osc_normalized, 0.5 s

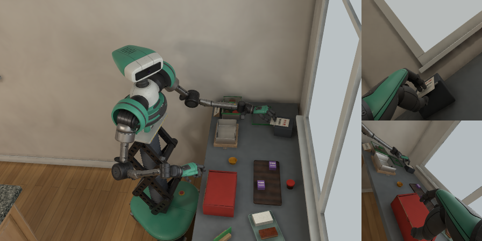R 401 -285 186, 23 25 -94, 63 69 34, 69, tips 15 5 124, 24 89 125, 6 89 125, -10 40 66, -22 39 59. L 689 389 79, 71 1 -70, -70 -1 -71, 17, tips 15 -31 125, 24 -62 126, 6 -63 125, -10 -41 66, -21 -39 59. Base. Camera 903 -1425 1607, -33 69 -64, 93 36 -10

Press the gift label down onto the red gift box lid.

[0.000, 0.000, 0.000, 0.000, 0.000, 0.000, -0.45, 0.000, 0.000, 0.000, 0.000, 0.000, 0.000, 0.000, 0.000, 0.000, 0.000, 0.000, 0.000, 0.000, 0.000, 0.000, 0.005, -0.002, 0.001, 0.000, 0.000, 0.000, 1.00, 0.001, -0.028, 0.000, 0.001, 0.029, -0.001, 0.000, 0.040, 0.001, 0.000, 0.000, 0.000, 0.000, 0.000, 0.000, 0.000, 0.000, 0.000]
